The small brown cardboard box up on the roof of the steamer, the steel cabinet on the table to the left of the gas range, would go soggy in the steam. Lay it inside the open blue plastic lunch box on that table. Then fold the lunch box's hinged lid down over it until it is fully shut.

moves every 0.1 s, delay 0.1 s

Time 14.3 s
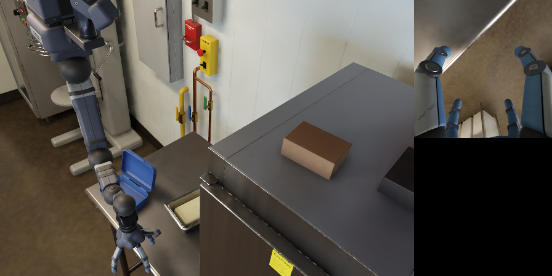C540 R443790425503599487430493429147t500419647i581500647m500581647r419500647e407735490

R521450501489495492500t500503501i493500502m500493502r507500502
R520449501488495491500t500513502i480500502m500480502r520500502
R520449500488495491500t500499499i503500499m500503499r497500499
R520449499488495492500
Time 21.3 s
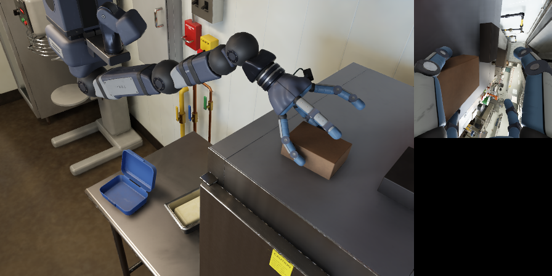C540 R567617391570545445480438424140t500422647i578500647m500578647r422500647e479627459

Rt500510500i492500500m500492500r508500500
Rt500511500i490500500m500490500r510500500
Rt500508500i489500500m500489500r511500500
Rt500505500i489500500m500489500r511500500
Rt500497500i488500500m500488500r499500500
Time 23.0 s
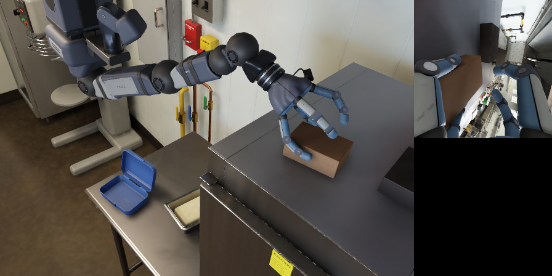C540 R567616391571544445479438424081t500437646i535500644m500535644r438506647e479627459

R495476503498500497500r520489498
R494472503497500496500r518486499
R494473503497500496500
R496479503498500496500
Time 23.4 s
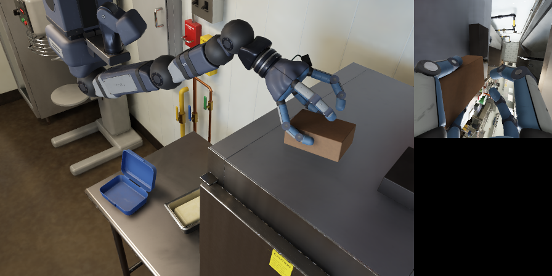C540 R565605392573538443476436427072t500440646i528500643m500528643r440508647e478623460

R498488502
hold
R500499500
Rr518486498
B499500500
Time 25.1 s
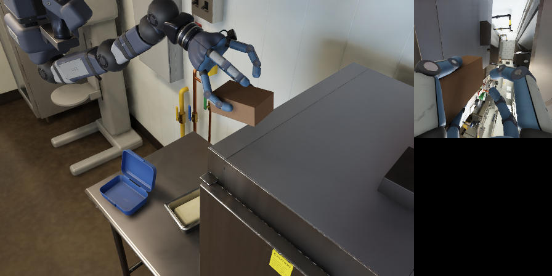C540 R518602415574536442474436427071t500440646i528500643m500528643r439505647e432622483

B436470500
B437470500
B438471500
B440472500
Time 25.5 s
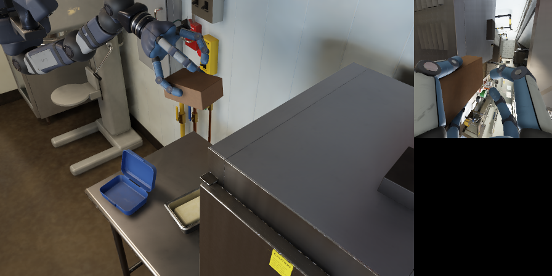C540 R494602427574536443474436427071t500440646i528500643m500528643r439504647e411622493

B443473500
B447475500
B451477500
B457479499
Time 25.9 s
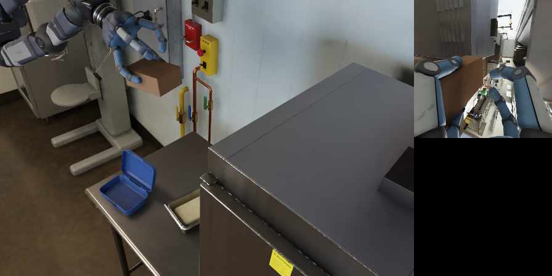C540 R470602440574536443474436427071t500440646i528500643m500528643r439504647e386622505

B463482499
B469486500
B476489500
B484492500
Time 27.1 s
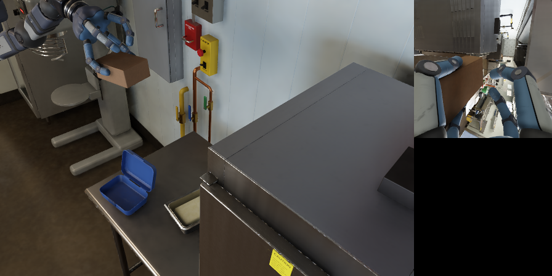C540 R453605449573537443475437427071t500440646i528500643m500528643r439504647e366623516

R508540503502499504500
R510547504503499504500
R510550505502499503500
R508552505501499503500
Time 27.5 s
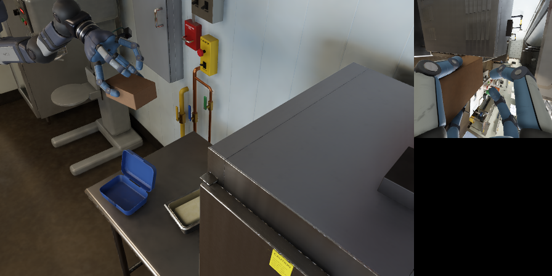C540 R456623450572543445480438424071t500440646i528500643m500528643r439504647e371637516

R508553506501499502500
R507552507501499501500
R504553508501499502500
R502552509
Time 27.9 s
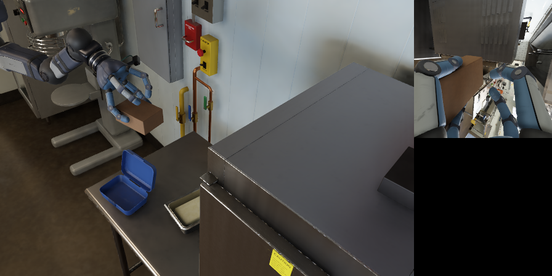C540 R459649454571546447483439423071t500440646i528500643m500528643r439504647e375663518

R501552511
R499552512500499501500
R497551512
R495551514501499501500
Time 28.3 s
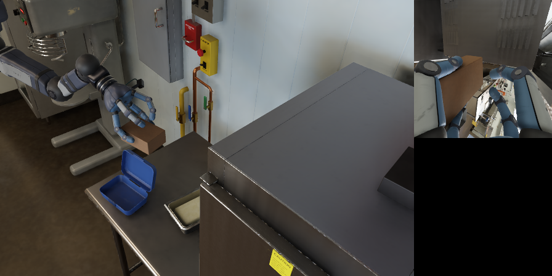C540 R459672459571547448485438423071t500440646i528500643m500528643r439504647e373683522

R493551516501498501500
R491549517501498501500
R489549518501498502500
R488548519
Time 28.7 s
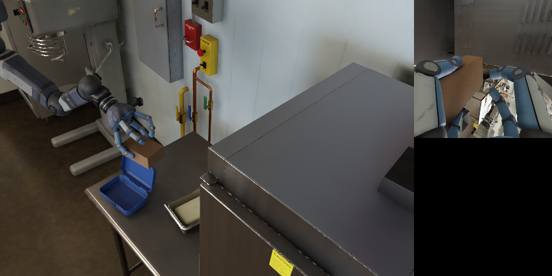C540 R455694466572549451488439421071t500440646i528500643m500528643r439504647e366702527

R486547519501499502500
R485546520502498502500
R484546521502498502500
R483546521502498502500
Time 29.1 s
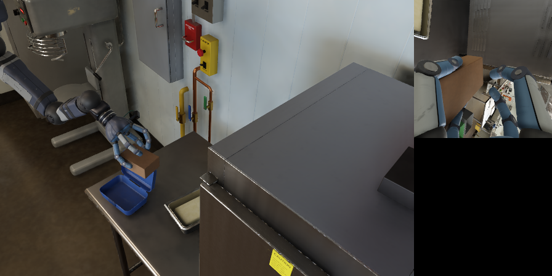C540 R449712474572552453491440420071t500440646i528500643m500528643r439504647e359714532

R483545522502498502500
R481544522502499502500
R481544523502499502500
R481543523502499502500
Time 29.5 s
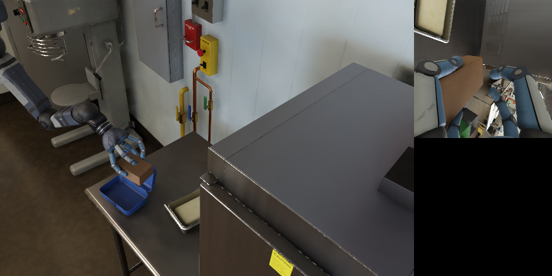C540 R441732484571555456494443418071t500440646i528500643m500528643r439504647e347726539

R480543523502499502500
R479543524502499502500
R479543524502500502500
R479543524502500501500
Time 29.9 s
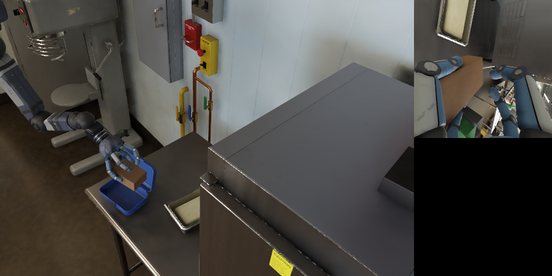C540 R431753496570559459497445417071t500440646i528500643m500528643r439504647e330737548

R479542524502500501500
R478542524502499501500
R479541525502499501500
R477542525502500501500
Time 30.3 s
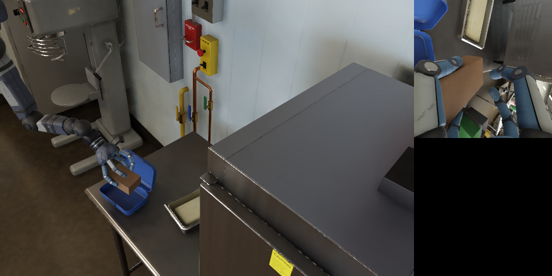C540 R422772506569561461498447415071t500440646i528500643m500528643r439504647e317741554

R478541525502500500500
R479537522502500500500
R482532519503499500500
R487524514
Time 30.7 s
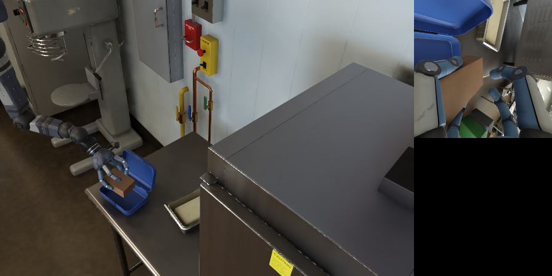C540 R413788516569562463498450413071t500440646i528500643m500528643r439504647e306743558

R491516510502500500500
R496508505
hold
R500499500
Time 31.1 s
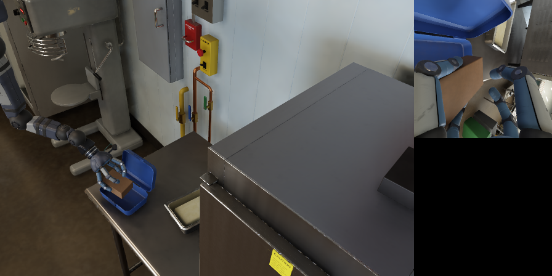C540 R411793519570562464498452412071t500440646i528500643m500528643r439504647e304743558

hold
R501501501
R503508502500500501500
R507515504
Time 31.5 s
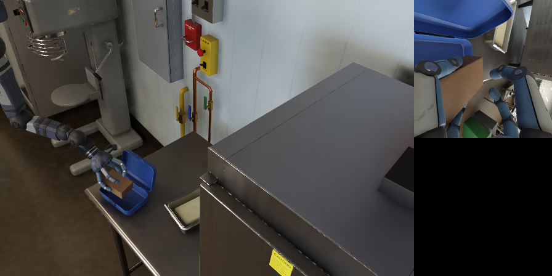C540 R411794519569562464498452413071t500440646i528500643m500528643r439504647e304743558

R510522506499500501500
R510527507
R507530505500500501500
R503528503
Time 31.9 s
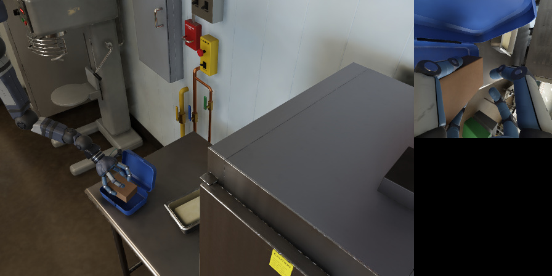C540 R415806521569563463499451413071t500441646i528500643m500528643r439504647e312742557

R501522502501500501500
R499518501501500502500
R499513501502499504500
R498511502503499504500
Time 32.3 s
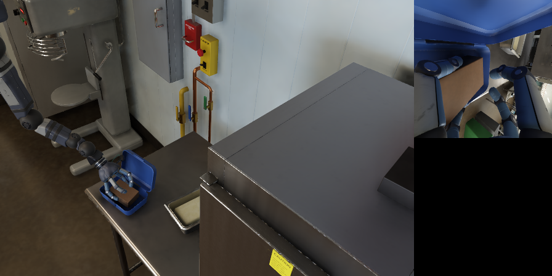C540 R415814522567564464500451413071t500441646i528500643m500528643r440505647e315742557

R498507501502500503500
hold
hold
Rt499510500r514495500
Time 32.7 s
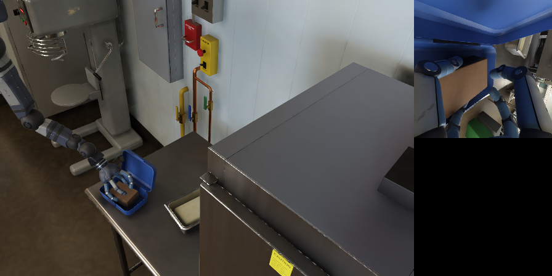C540 R414816522565567465502453412071t500441646i528500643m500528643r441505646e317741557

R500500500t500503500r504497500
Rt500499500r499499500
Ri501500500m500501500
Rt500499500i502500500m500502500r499498500
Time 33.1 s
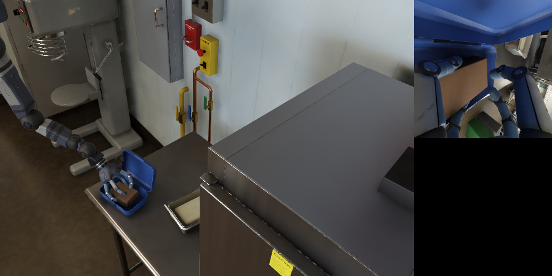C540 R414816522565567466502453412072t500439646i528500643m500528643r439507646e317741557

Rr499498500
Rt500498500i504500500m500504500r497498500
Rt500494500i511500502m500511502r493496500
Rt500491500i520500503m500520503r488495500
Rt500489500i526500504m500526504r484495500
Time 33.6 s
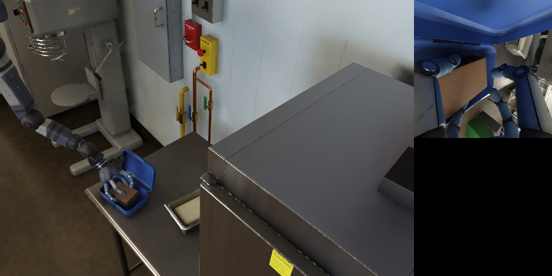C540 R415816522565567466502453412084t500434646i535500644m500535643r436505646e317741557

Rt500490500i528500502m500528502r481494498
Ri524500501m500524501r482495498
Ri516500500m500516500r486496498
Rt500500501r491499498
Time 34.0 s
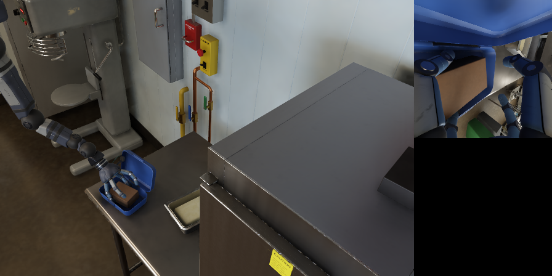C540 R415816523565568466502453412122t500424646i562500647m500562647r419498646e317741557

Rr495501498
Rr497501499
Rt500505500r501503500
Rr507503501
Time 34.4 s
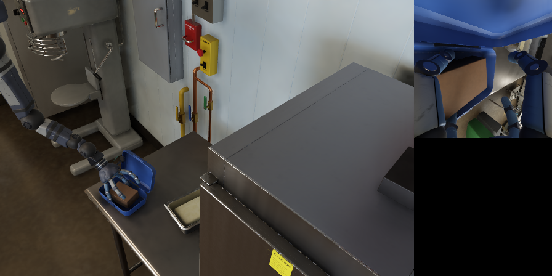C540 R414816523565568466502454411129t500425647i570500647m500570647r415496646e317741557

Rr511503501
Rr513502501
Rt500502501i494500501m500494501r504501502
Rt500498500i501500500m500501500r499500500
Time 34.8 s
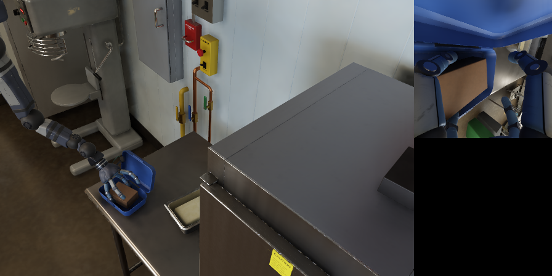C540 R414816522565568466502453411125t500429647i570500647m500570647r425500647e317741557

Ri499500500m500499500r501500500
Rt500504500i493500500m500493500r510500500
Rt500500499i502500499m500502499r498500499
Rt500501500i501500500m500501500r498500500
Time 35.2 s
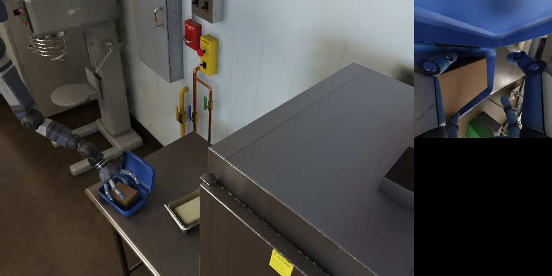C540 R414816522565568466502453412118t500431647i565500647m500565647r429500648e317741557

R500499500t500498499i506500499m500506499r500500499
R500491500i503500500m500503500
R500481500500499500500t500498500i504500500m500504500r501500499
R502471501500496501500t500494500i507500500m500507500r495500500
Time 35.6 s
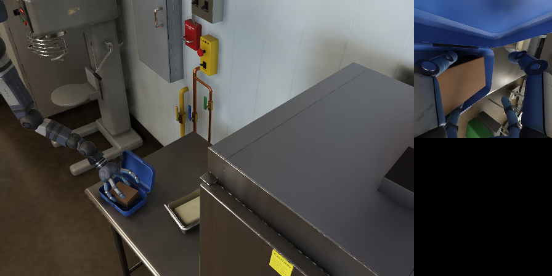C540 R414813523565568466502453411125t500429647i570500647m500570647r429500647e316741557

R505464501500493503500t500493500i507500500m500507500r493500500
R509466501500488505500
R511471502499484506500
R512476503499483507500
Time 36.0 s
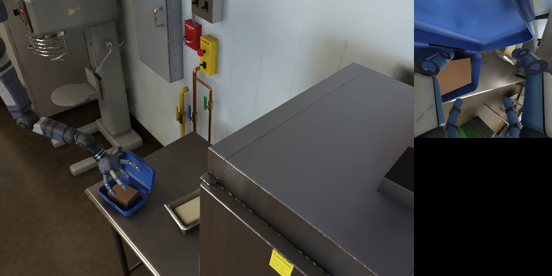C540 R417799523566571475517454413139t500422647i577500647m500577647r422500647e312742556

R514478504499483507500
R516481503499482507500
R516484504500482507500
R517487505500482507500
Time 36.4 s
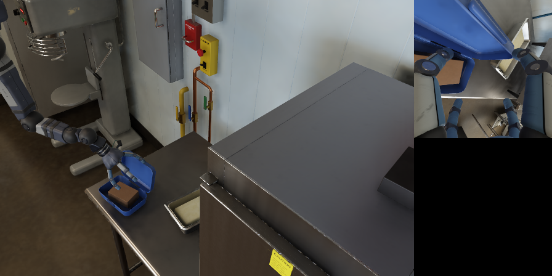C540 R424790526562578492547456423140t500422646i577500647m500577647r422500647e322740550

R517491507500482508500
R519494508500482508500
R520497508500483507500
R519500508500484507500
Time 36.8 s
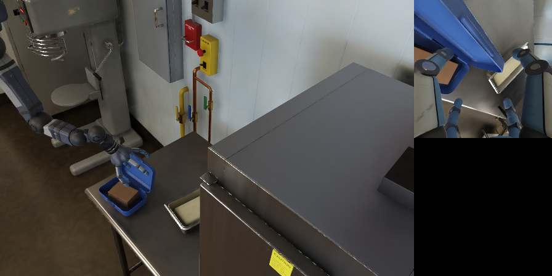C540 R431787529554584505567461437140t500422646i577500647m500578647r422500647e333735543

R516504508500485506500
R511513505500489504500
R506522502500493503500
R501525500
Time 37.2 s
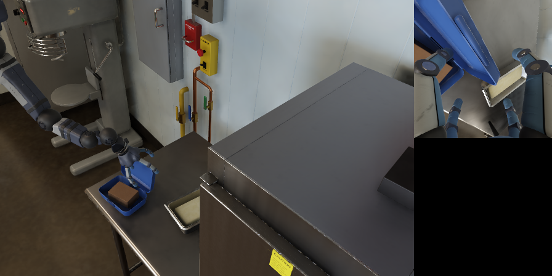C540 R436791532545588514581466451140t500422646i577500647m500578647r422500647e346727538

R499523498
R498515498500500500500
R500504499
hold
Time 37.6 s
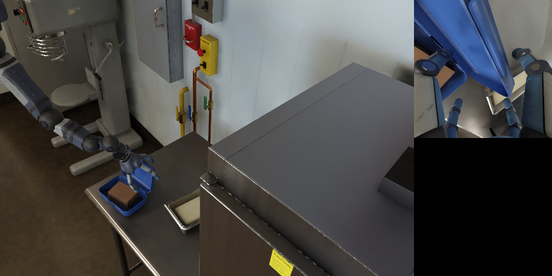C540 R436799531544588515582467453140t500422646i577500647m500578647r422500647e348725537

hold
R494496491500499499500
R489492482501498498500
R483490473501496497500
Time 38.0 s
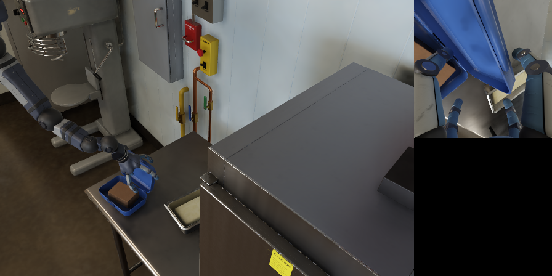C540 R434797527545588516582466454140t500422646i578500647m500578647r422500647e346726535

R480489470500496497500
R475493467499497498500
R473497469499498499500
R470503470499499500500
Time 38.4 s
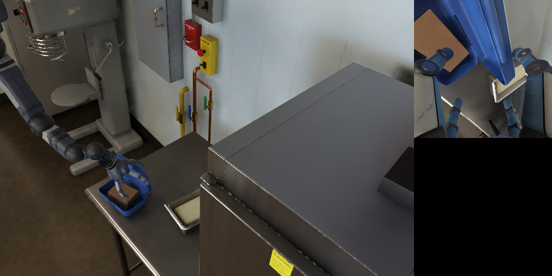C540 R424794514548586517583462458140t500422646i578500647m500578647r422500647e339727528

R468509473499501501500
R467515477499502502500
R468519480500504503500
R469524481500505504500
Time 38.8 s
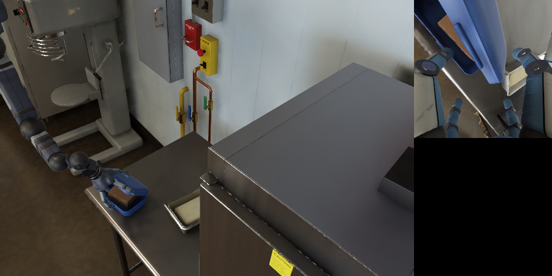C540 R411798504547587516583463457140t500422646i578500647m500578647r422500647e333729526

R470526483500506505500
R473527488500507506500
R478526491499508506500
R486521494499506505500
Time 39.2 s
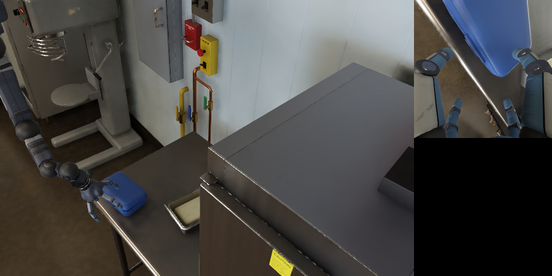C540 R398811497540591511580471448140t500422646i578500647m500578647r422500647e326732527

R492515497499503504500
R496510497498502504500
R496509499498502504500
R497508500499502504500
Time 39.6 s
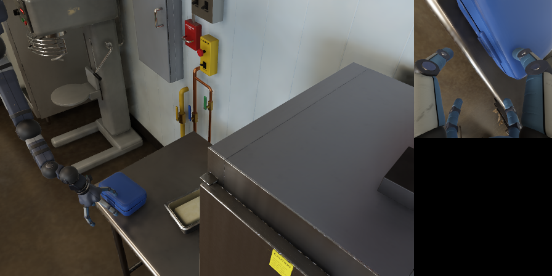C540 R395816496536593508580474445140t500422646i580500646m500578647r422500647e327733528

R497509500499502504500
R499508501i495499502
Ri491499503
Ri489499504
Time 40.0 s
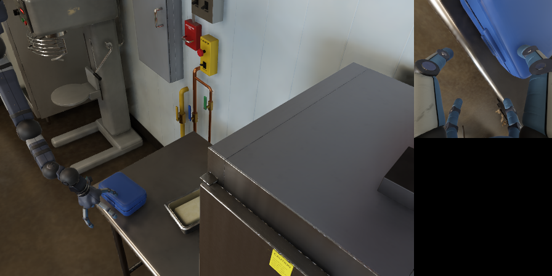C540 R394818495534593509579476444140t500422646i586501644m500578647r422500647e327732527

R500505504i487498504
R500506504i486498505
R500511503i485498505
R499515503i484498505
R499514504i481498506
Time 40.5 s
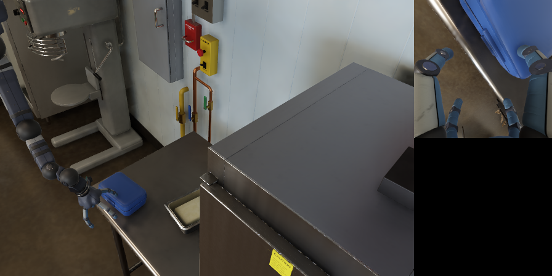C540 R394818495535593509579476444140t500422646i586501644m500578647r422500647e328731526

Ri479498506
Ri477497507
Ri475497507
R500508505i474497507
